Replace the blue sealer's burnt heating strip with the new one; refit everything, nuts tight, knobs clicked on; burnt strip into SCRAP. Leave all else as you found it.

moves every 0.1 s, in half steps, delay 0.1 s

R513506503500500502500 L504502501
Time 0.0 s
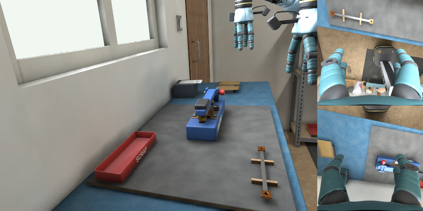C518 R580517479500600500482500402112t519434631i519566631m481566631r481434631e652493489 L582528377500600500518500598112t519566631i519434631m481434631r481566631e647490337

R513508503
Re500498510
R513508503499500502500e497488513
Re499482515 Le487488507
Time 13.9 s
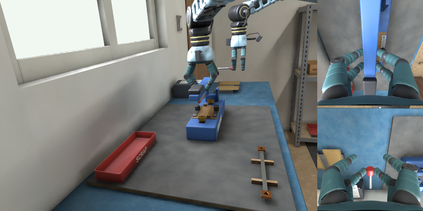C518 R584542503500600500466500406057t519463631i519537631m481516631r481484631e657464520 L530544439500600500594500465023t519520630i519480630m481480630r481520630e549473365

L409536532
L413546531
L434560524
L455574517
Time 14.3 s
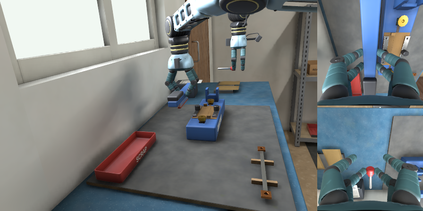C518 R584542503500600500466500406057t519463631i519537631m481516631r481484631e657464520 L514551445501600500594499465023t519520630i519480630m481480630r481520630e548479375

L479584507
L492584502
L502566500
L504544499
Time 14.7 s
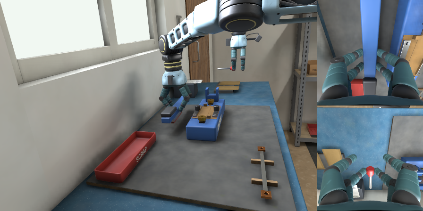C518 R584542503500600500466500406057t519463631i519537631m481516631r481484631e657464520 L509565446501600500594499465023t519520630i519480630m481480630r481520630e549488382

L506522499
hold
hold
hold
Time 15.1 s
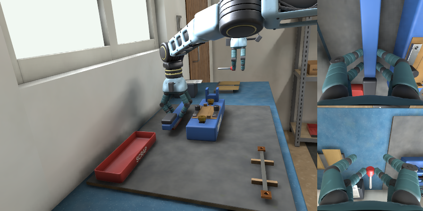C518 R584542503500600500466500406057t519463631i519537631m481516631r481484631e657464520 L509569446500600500594500465023t519520630i519480630m481480630r481520630e549491383

L505500497t500483493i500528487m500528487r500473487
Lt500494498i500510497m500510497r500490497
Lt500501500i500499500m500499500r500501500
L504498499t500503500i500497500m500497500r500503500
Lt500504500i500496500m500496500r500504500
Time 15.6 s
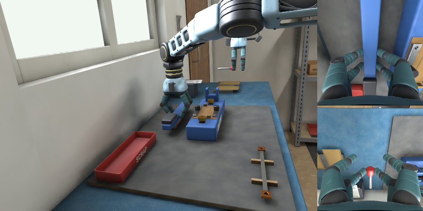C518 R584542504500600500466500406057t519463631i519537631m481516631r481484631e657464520 L510569446500600500594500465026t519521630i519479630m481479630r481521630e549491383

hold
Lr500502500
Lt500502500i500497500m500497500r500503500
L506496499t500502501
L506484499t500503501e505498513
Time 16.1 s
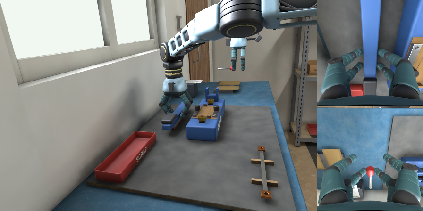C518 R584542503500600500466500406057t519463631i519537631m481516631r481484631e657464520 L509569446500600500594500465034t519525630i519475631m481475631r481525630e549491383

L505468497m500498501r500502501e504484507
L514448490i500499501e500474490
L524434482e497464472
L545434466
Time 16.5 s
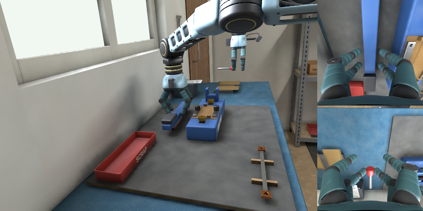C518 R584542504500600500466500406057t519463631i519537631m481516631r481484631e657464520 L510565446500600500594500465039t519528631i519473631m481472631r481528631e549488382

L562446450
L574470441
L574492441
L557522457
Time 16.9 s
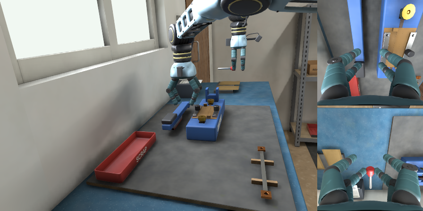C518 R584542503500600500466500406057t519463631i519537631m481516631r481484631e657464520 L519555439499600500594501465040t519528631i519472631m481472631r481528631e547479369

L535544475498498499500
L516540490
L507524496
hold
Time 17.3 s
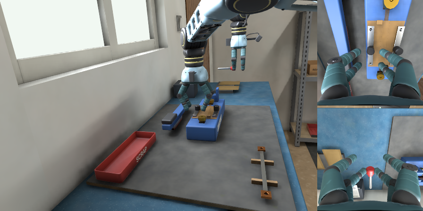C518 R584542504500600500466500406057t519463631i519537631m481516631r481484631e657464520 L526560433499600500594500466040t519528631i519472631m481472631r481528631e547480363

hold
hold
Lt500495501i500506500m500506500r500494500
hold
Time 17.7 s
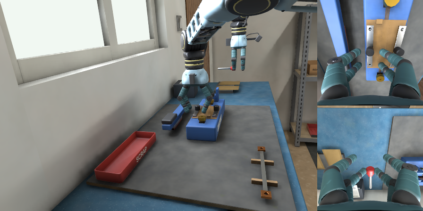C518 R584542503500600500466500406057t519463631i519537631m481516631r481484631e657464520 L526561433500600500594500466039t519528631i519472631m481472631r481528631e547480363

Lt500495500i500506500m500506500r500494500
Lt500494500i500506500m500506500r500494500
Lt500494500i500506500m500506500r500494500
Lt500494500i500506500m500506500r500494500
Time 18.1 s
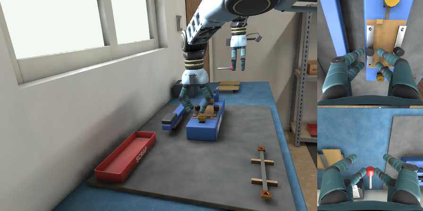C518 R584542503500600500466500406057t519463631i519537631m481516631r481484631e657464520 L526561433500600500594500466025t519521631i519480631m481479631r481521631e547480363

Lt500494500i500506500m500506500r500494500
Lt500494500i500506500m500506500r500494500
Lt500499500i500501500m500506500r500494500
Lm500506500r500494500
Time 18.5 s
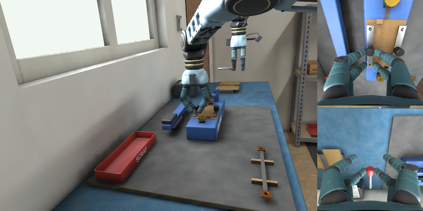C518 R584542503500600500466500406057t519463631i519537631m481516631r481484631e657464520 L526561433500600500594500466015t519515632i519484632m481486631r481514631e547480363

Li500501499m500506500r500494500
Lt500499499m500506500r500494500
Lt500497499i500503499m500502499r500498499
Lt500483493i500524489m500520488r500480488
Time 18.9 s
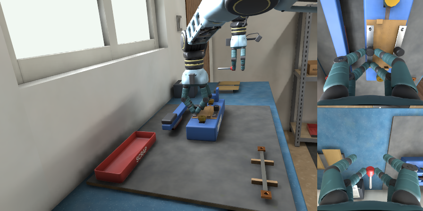C518 R584542503500600500466500406057t519463631i519537631m481516631r481484631e657464520 L526561433500600500594500466016t519516632i519484632m481493632r481507632e547480363

Lt500471484i500541472m500537471r500464471
Lt500464475i500549456m500543456r500457456
Lr500458457
L504500501504500499500
L504502501508500498500
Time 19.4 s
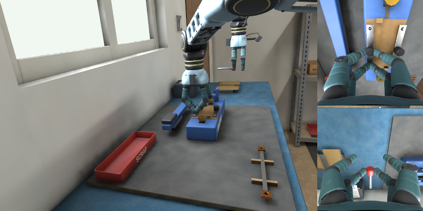C518 R584542503500600500466500406057t519463631i519537631m481516631r481484631e657464520 L526562433500600499594500466010t518512630i519486631m481496629r481504629e547480363

L504502499513500495500t500467477
L504500499517500494500
L504500499519500493500
L504498499519500493500
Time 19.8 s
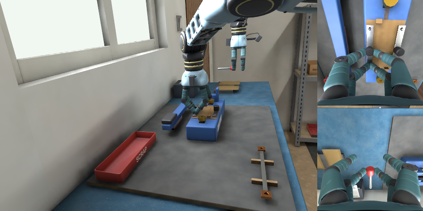C518 R584542503500600500466500406057t519463631i519537631m481516631r481484631e657464520 L526562433502600506594500466010t518512630i519486631m481496629r481504629e547482360

L502500500513500495500
hold
hold
hold
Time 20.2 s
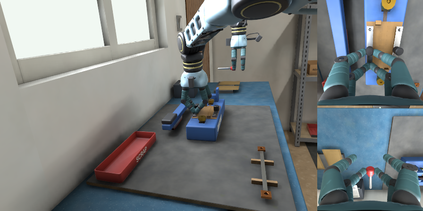C518 R584542503500600500466500406057t519463631i519537631m481516631r481484631e657464520 L526561433505599514594500466010t518512629i519486631m481496629r481504629e547483355

Lt501472483i500544464m500538466r500462466
Lt501477488i500539473m500532475r500467475
L505496503493500504500t501482492i500532481m500526483r500474483
L505490503483500506500t500484493i500529484m500522486r500477486
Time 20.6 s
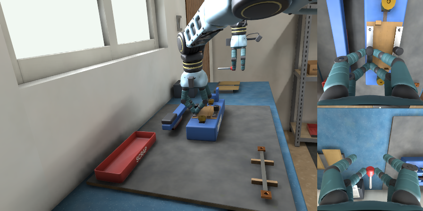C518 R584542503500600500466500406057t519463631i519537631m481516631r481484631e657464520 L526561433505599514594500466010t519512630i519486631m481496629r481505629e547483355

L505484505476500510500t500486494i500526487m500520488r500480488e500480551
L510478506476500510500t500487495i500524489m500518490r500482490e503476553
L528462512483500508500t500488495i500522489m500517490r500483490
L550450519491500504500t500489496i500521490m500516492r500484492
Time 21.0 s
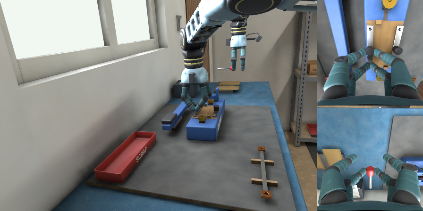C518 R584542504500600500466500406057t519463631i519537631m481516631r481484631e657464520 L526559433501600503594500466011t519513630i519486631m481495630r481505630e547480361

R504500499 L577468531m500515492r500485492
L601496541t500489496i500520491m500514492r500486492
L615522548t500489496i500519491
L621530551m500514493r500486493
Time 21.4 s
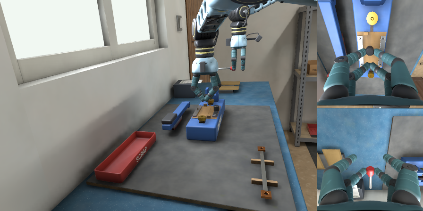C518 R584542503500600500466500406057t519463631i519537631m481516631r481484631e657464520 L537554438498600499594501466012t519513631i519486631m481495630r481505630e548475366

L623532548e509504570
L621532549t500490496r500487493e512508575
L621532549i500518492m500513493e517510580
L617536550e519518580
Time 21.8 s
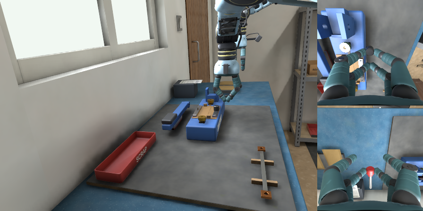C518 R584542503500600500466500406057t519463631i519537631m481516631r481484631e657464520 L557559447498600498594501466012t519513631i519486631m481494630r481505630e550475377

L601550541e520526575
L578564532
L547568517
L522560507
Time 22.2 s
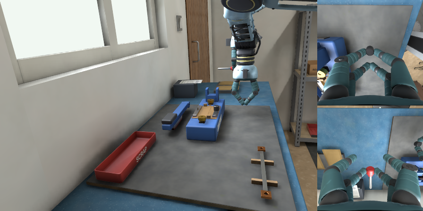C518 R584542503500600500466500406057t519463631i519537631m481516631r481484631e657464520 L575567454498600498594501466012t519514631i519486631m481494630r481505630e553478391

L507542502
L502526500
hold
hold
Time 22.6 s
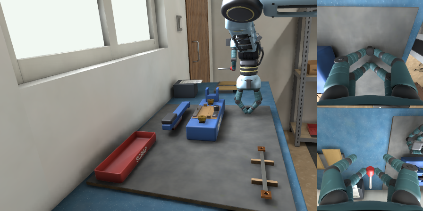C518 R584542503500600500466500406057t519463631i519537631m481516631r481484631e657464520 L577576455499600498594501466012t519513631i519486631m481494630r481505630e554483395

hold
Lt500495499i500510497m500507497r500493497
Lt500501500i500501500m500499500r500499500
Lt500502500i500498500m500498500r500502500
Lt500504500i500496500m500496500r500504500
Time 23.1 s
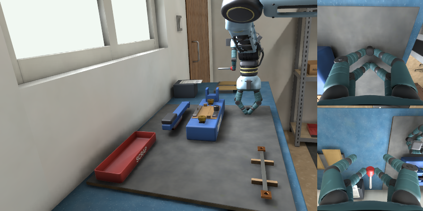C518 R584542503500600500466500406057t519463631i519537631m481516631r481484631e657464520 L577576455499600499594501466013t519514631i519485632m481494630r481506630e554483394

Lt500508500i500492500m500489500r500512500
L502502500t500509500i500491500m500488501r500512501
Lt500509500i500491500r500510501
Li500492500
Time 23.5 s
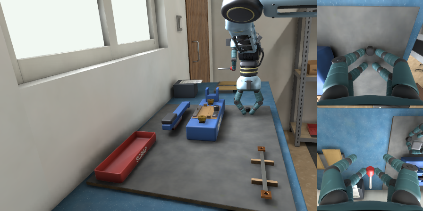C518 R584542503500600500466500406057t519463631i519537631m481516631r481484631e657464520 L577576455499600499594501466024t519521631i519480631m481485631r481515631e554483394

L502496500t500504500m500497500r500503500
L504484499t500500501i500502499m500501499r500499499
L494464493t500494499i500511498m500508497r500492497
L479438480t500489497i500518495m500514495r500486495
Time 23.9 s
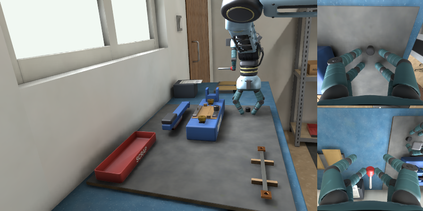C518 R584542503500600500466500406057t519463631i519537631m481516631r481484631e657464520 L577575455499600499594501466036t519526631i519474631m481480631r481520631e554483394

L454428464t500497500i500502501m500497501r500503501
L429434445i500496502
L414446433500500498500
L404452427e481482396
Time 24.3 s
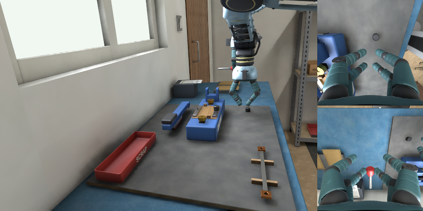C518 R584542503500600500466500406057t519463631i519537631m481516631r481484631e657464520 L570564450499600499594501466021t519520630i519483630m481484630r481516630e551477384

L403454425500500500500e488486398
L403454423500500500500e495490402
L408466428r500501500
L418490434
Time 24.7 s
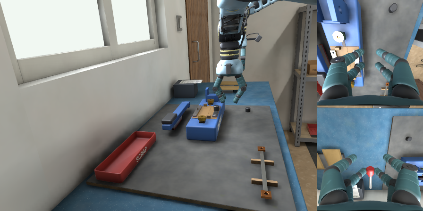C518 R584542503500600500466500406057t519463631i519537631m481516631r481484631e657464520 L553556437500600500594500466026t519521631i519479631m481479631r481520631e549473365

L439518451
L467544473
L489548488
hold
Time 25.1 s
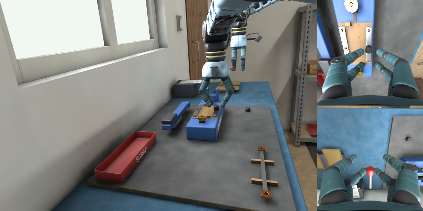C518 R584542503500600500466500406057t519463631i519537631m481516631r481484631e657464520 L541557428500600500594500466026t519521631i519479631m481479631r481521631e548476356

L504512499
hold
hold
L502500501
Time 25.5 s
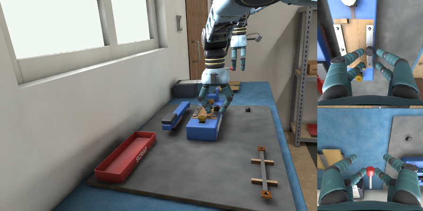C518 R584542503500600500466500406057t519463631i519537631m481516631r481484631e657464520 L541561427500600500594500466026t519521631i519479631m481479631r481521631e548477356

L503500503
hold
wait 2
Lt500496500i500505500m500505500r500495500
hold
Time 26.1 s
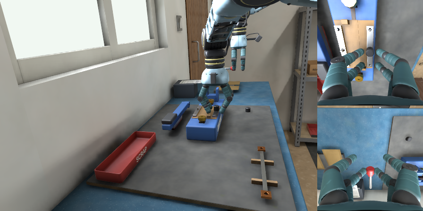C518 R584542503500600500466500406057t519463631i519537631m481516631r481484631e657464520 L541561428500600500594500466026t519521631i519479631m481479631r481521631e548477357

Lt500496500i500505500m500505500r500495500
Lt500496500i500505500m500505500r500495500
Lt500496500i500501500m500505500r500495500
Lt500496500m500505500r500495500
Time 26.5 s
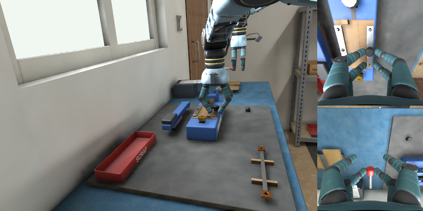C518 R584542503500600500466500406057t519463631i519537631m481516631r481484631e657464520 L541561428500600500594500466017t519516631i519484631m481485631r481516631e548477357

Lt500501500m500505500r500495500
Lm500505500r500495500
Lm500505500r500495500
Lm500505500r500495500
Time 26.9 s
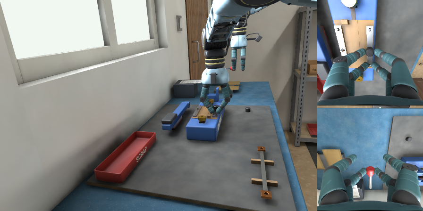C518 R584542503500600500466500406057t519463631i519537631m481516631r481484631e657464520 L541561428500600500594500466017t519516631i519483631m481490631r481510631e548477357

Lt500493498i500511496m500509496r500491496
Lt500479490i500531483m500528481r500472481
Lt500468480i500545465m500541462r500459463
Lt500466476i500547458m500543455r500457456
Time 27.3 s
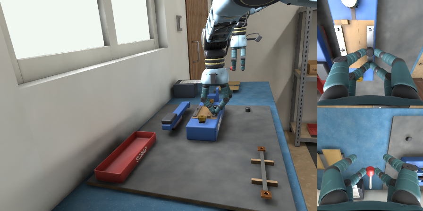C518 R584542503500600500466500406057t519463631i519537631m481516631r481484631e657464520 L541561428500600500594500466013t519514630i519485631m481495630r481505630e548477357

L501500498502500500500t500467478i500547458
L501500498504500499500m500542456
L501502498508500498500
L501502496513500495500t499468479
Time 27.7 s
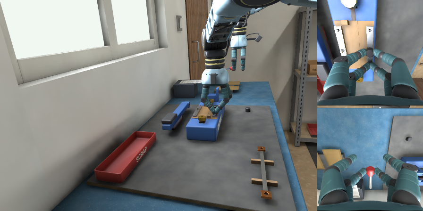C518 R584542504500600500466500406057t519463631i519537631m481516631r481484631e657464520 L541562428500600501594500465010t519512629i519486630m481496630r481505630e548478356

L501502496517500494500
L501500496519500493500
L501500494517500494500
L501500496513498495500
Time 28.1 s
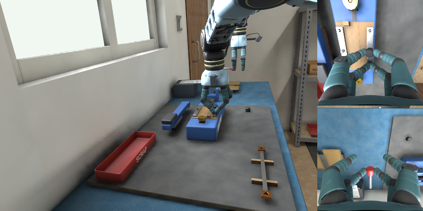C518 R584542504500600500466500406057t519463631i519537631m481516631r481484631e657464520 L541561428503600509594501465010t518512629i519486630m481496630r481505629e548479351

hold
hold
hold
Lt501472483i500543466m500539465r500462465
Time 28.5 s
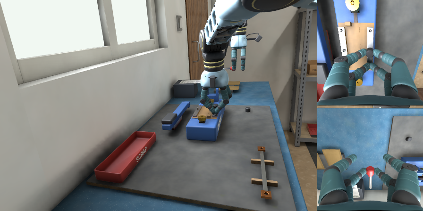C518 R584542503500600500466500406057t519463631i519537631m481516631r481484631e657464520 L541561428505599514594500466010t518512629i519486630m481496630r481504629e549480348

L502502500498500500500t501477488i500537475m500533474r500467474
L504498501491500504500t500483492i500530483m500527482r500473482
L505492503483500508500t500485494i500527486m500523485r500477485
L506486507478500512500t500488496i500522490m500519489r500481490
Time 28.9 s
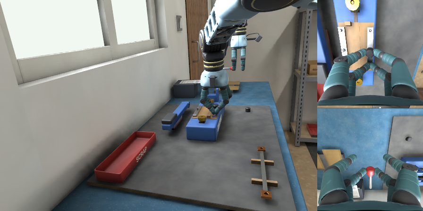C518 R584542503500600500466500406057t519463631i519537631m481516631r481484631e657464520 L541561428504599513594500466011t519513629i519486630m481495630r481505630e549480349

L511482510476500512500t500494498i500513495m500510495r500490495e497476564
L534484521482500509500t500496499i500509497m500507497r500494497e499476562
L559488533t500496499m500506497e500482560
L588504547i500508497r500494497e500494568
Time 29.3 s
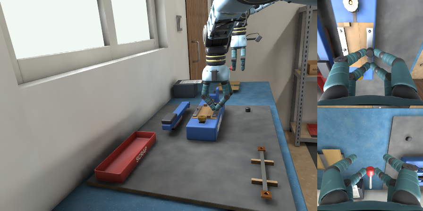C518 R584542503500600500466500406057t519463631i519537631m481516631r481484631e657464520 L542559429498600500594502466013t519514630i519486631m481494630r481506630e548476357

L604522557e501506580
L614536561m500506497e504514592
L612544563t500494498i500509497m500508497r500492497e509520597
L604550557t500493498i500511496m500509496r500491496e512528592
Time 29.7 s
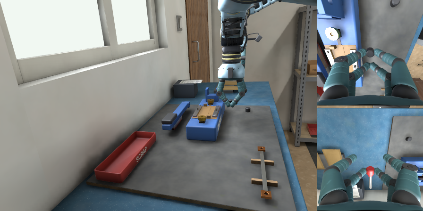C518 R584542503500600500466500406057t519463631i519537631m481516631r481484631e657464520 L558561438497600498594502466013t519515631i519486631m481494630r481506630e549475370

L588556549t500492497i500512495m500511495r500489495e514534583
L559560531t500491497i500514494m500512494r500488494e510536559
L530556515t500491496i500516493m500514493r500487493
L511542503t500490496r500486493
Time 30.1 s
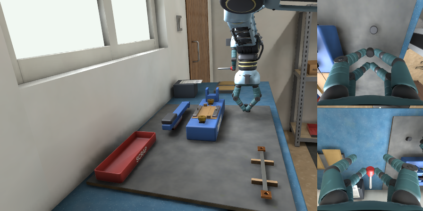C518 R584542503500600500466500406057t519463631i519537631m481516631r481484631e657464520 L573570447497600498594502466013t519514631i519486631m481494630r481506630e551479386

L504526501
Lt500494498i500511496m500509496r500491496
Lt500496499i500509497m500507497r500494497
L502502500t500495498m500508496r500493496
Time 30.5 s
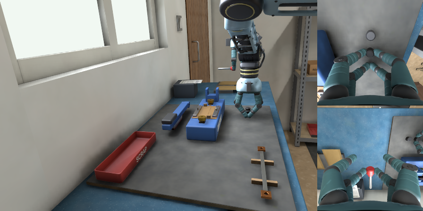C518 R584542503500600500466500406057t519463631i519537631m481516631r481484631e657464520 L574576448498600498594502466012t519514630i519486631m481494630r481506630e551482388

Lt500494498i500512495m500510495r500491495
Lt500493498i500514495m500511495r500489495
Lt500494498i500511496m500509496r500491496
Lt500498500i500504499m500503499r500497499
Lt500501500i500499500m500499500r500501500
Lt500503500i500496500m500497500r500503500
Lt500505500i500495500m500495500r500505500
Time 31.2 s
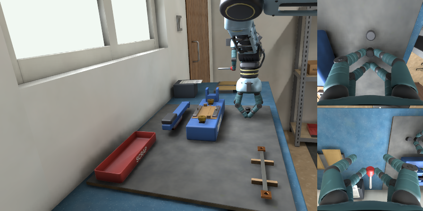C518 R584542503500600500466500406057t519463631i519537631m481516631r481484631e657464520 L574576448498600499594502466014t519515631i519485631m481494631r481507630e551482388

Lt500509500i500492500m500487500r500512500
Lt500510500i500492500
Lt500510501i500492500m500491500r500509501
L502498500t500507501i500494500m500495500
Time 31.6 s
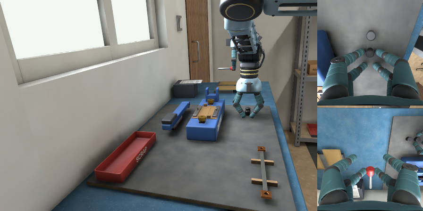C518 R584542503500600500466500406057t519463631i519537631m481516631r481484631e657464520 L574576448498600499594502466027t519521630i519479631m481484631r481516630e551482388

L504486499t500501501i500500501
L502470500t500498500i500506499m500504499r500495499
L491448498t500492498i500514497m500511497r500489496
L478430495t500489497i500517494m500516494r500484494
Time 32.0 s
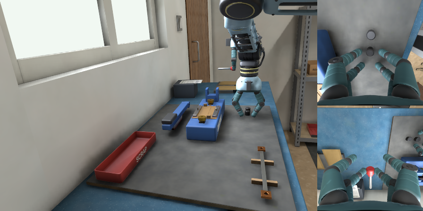C518 R584542503500600500466500406057t519463631i519537631m481516631r481484631e657464520 L574574448498600499594502466033t519525631i519476631m481480631r481520631e551481387

L463416493t500500501i500501500m500498500r500502500
L456412490t500502502i500494503m500491503r500510503
L456420490
L459434492i500495502
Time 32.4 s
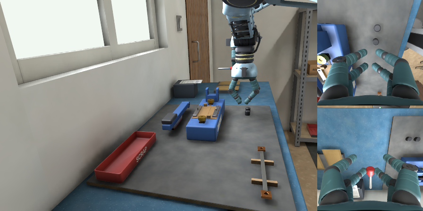C518 R584542503500600500466500406057t519463631i519537631m481516631r481484631e657464520 L568561446498600499594502466020t519520631i519484629m481485629r481514629e550475380

L474464494
L489490497
Lm500499500
hold
